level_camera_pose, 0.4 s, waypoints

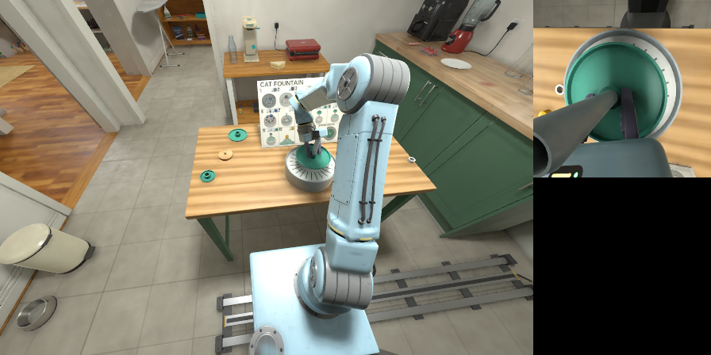R 173 509 503, 22 82 -53, -93 1 -38, 36. Base. Camera 1491, 0 80 60, 100 0 0
R543627376522582447407501462036 B500500500

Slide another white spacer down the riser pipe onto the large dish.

R542621378522582447407501462036
